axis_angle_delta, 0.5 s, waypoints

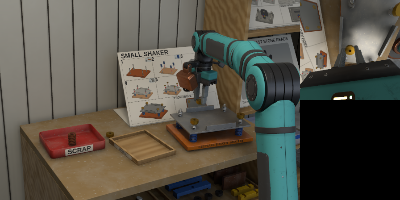R 693 -402 135, 0 1 -100, -100 6 0, 27. Camera -315 905 762, 65 -67 -36, -71 -71 3

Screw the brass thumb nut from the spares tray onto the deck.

position: -3.8 -11.0 -1.2; rotation: 0.00 -0.01 1.00 39.3; gripper: 1.7
